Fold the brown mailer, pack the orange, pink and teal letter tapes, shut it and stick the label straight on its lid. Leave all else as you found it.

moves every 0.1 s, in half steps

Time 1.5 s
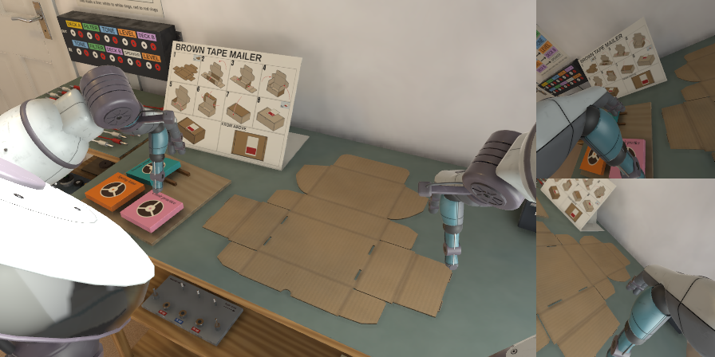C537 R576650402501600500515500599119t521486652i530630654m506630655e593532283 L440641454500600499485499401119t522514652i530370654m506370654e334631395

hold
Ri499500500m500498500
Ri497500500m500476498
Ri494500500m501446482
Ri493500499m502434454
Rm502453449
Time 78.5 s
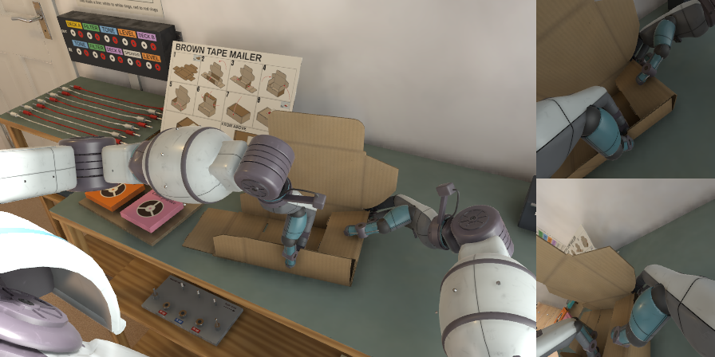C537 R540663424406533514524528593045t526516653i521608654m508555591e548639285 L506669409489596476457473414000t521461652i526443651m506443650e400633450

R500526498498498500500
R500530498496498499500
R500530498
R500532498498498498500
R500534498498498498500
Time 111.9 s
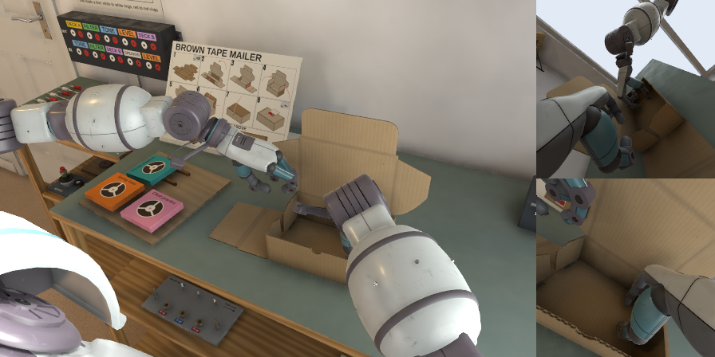C537 R541675414500600500547500588022t520528652i523586654m509554591e552630278 L498654443538592509416530545016t524467633i526416635m508446593e344615466

L454498508483506515500
L471500505488506510500
L485502503493504507500
L495504503
L499504504
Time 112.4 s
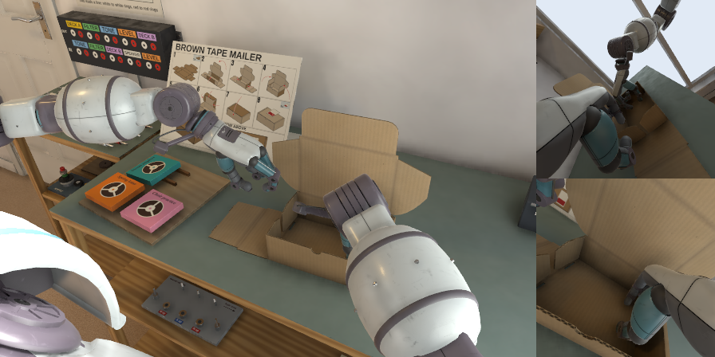C537 R541675414500600500547500588022t520528652i523586654m509554591e552630278 L489653443531595500416528546016t524467633i526416635m508446593e340613466

hold
L502502502
hold
L499508506500500502500
L475534524495502505500
L449560544490502508500
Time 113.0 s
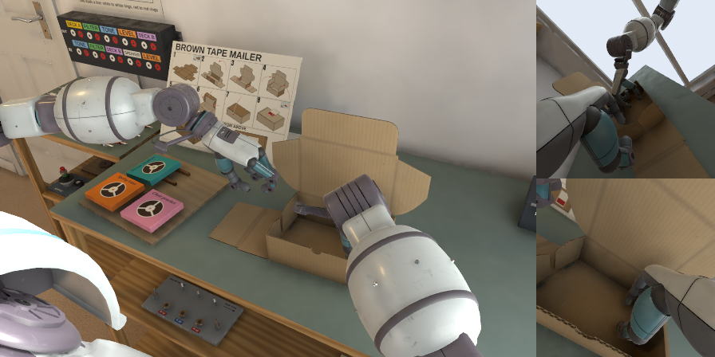C537 R541675414500600500547500588022t520528652i523586654m509554591e552630279 L487656445529596498415526546016t524467633i526416635m508446593e338614466

L435574555488502510500e452518485
L437574554490504510500e458516486
L449568546492504509500e470516488
L461560534493502507500e479516490
L480546521
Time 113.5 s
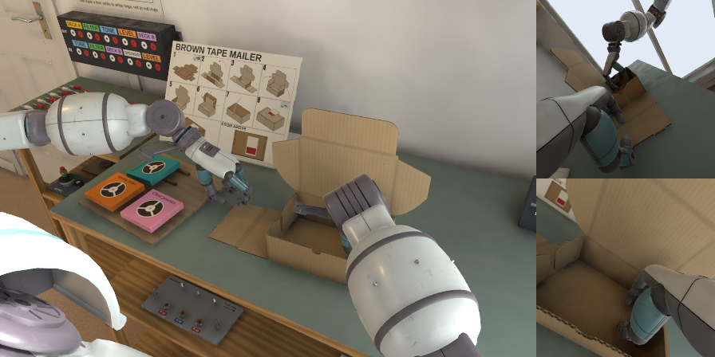C537 R541675414500600500547500588022t520528652i523586654m509554591e552631279 L471674456522597489415524546016t524467633i526416635m508446593e328619462

L494538509
L504532503
L504530501500500502500
L504520501
hold
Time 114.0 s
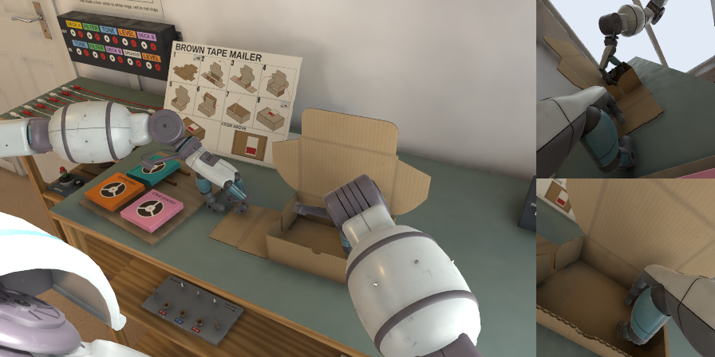C537 R540675414500600500547500588021t520528652i523586654m509554591e552631279 L470680457521597489414523546015t524467633i526416635m508446593e328622461

hold
L509512497
L515510495t500501501
L520510491
L520510491
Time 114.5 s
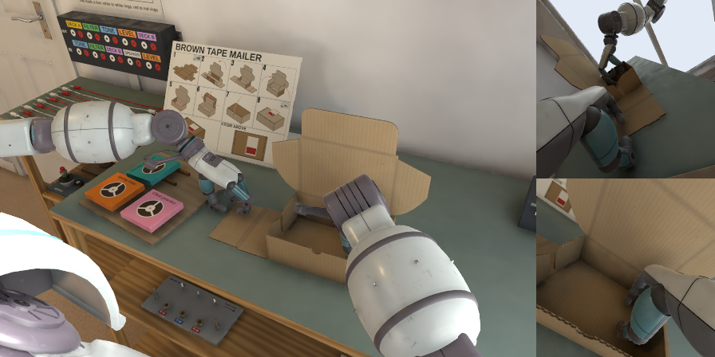C537 R540675414500600500547500588021t520528652i523586654m509554591e552631279 L472680456520597489414523546016t524467633i526416635m508446593e330622462

L520508491
L520508489
L518510489t499498500
hold
Lt500497499
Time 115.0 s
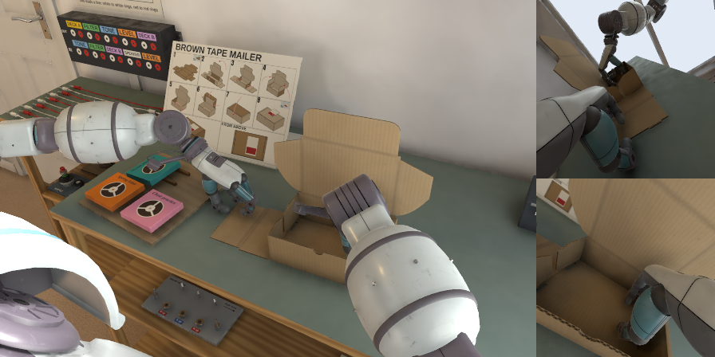C537 R541675414500600500547500588023t519527652i522588654m509554591e552631279 L474680455520597489414523546019t524470634i526416635m508446593e332622462

Lt500496499
L511510496t500495499
L509504496497502495500
L509496496494502491500t501494499
L509490497492500488500t501493498
